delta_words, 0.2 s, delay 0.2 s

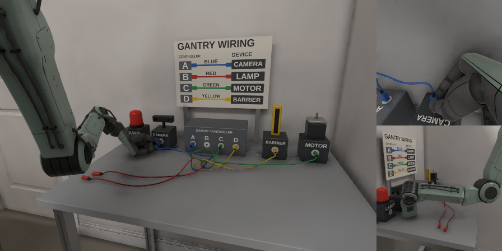R -155 355 925, 90 9 43, -6 99 -9, 0, tips 21 44 148, 21 69 150, 8 54 75, -14 52 67. Base. Camera 398, -1 29 96, 100 3 0

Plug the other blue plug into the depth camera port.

R right 2 up 1 away 5 tipaway 0 open 1t504531487i506469486m500500501r500500500 B500500500
